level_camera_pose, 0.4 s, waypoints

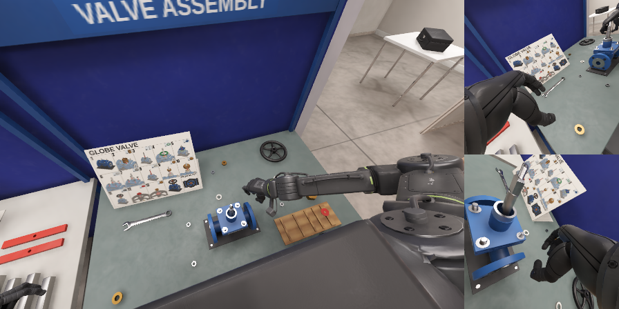R 81 636 270, 0 100 -2, -80 1 60, 14, tips 14 21 91, 14 58 91, 5 37 62, -8 34 55, -18 33 50. L -475 543 -47, 38 92 12, -3 14 -99, 47, tips 13 -10 104, 20 -69 105, 5 -69 105, -8 -34 55, -18 -33 50. Base. Head -18 53. Camera 803, 0 80 60, 100 0 0
R520659318500600498420501560014t500500500i500500500m500500500r500500500l500500500 L381636238538592512497514401047t500500500i500500500m500500500r500500500l500500500 B500500500 E500500

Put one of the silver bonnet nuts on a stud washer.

R538666323500600499400500509014i500499500r500500501l501500500 L381636238538592512497514401046t500501500l501500500
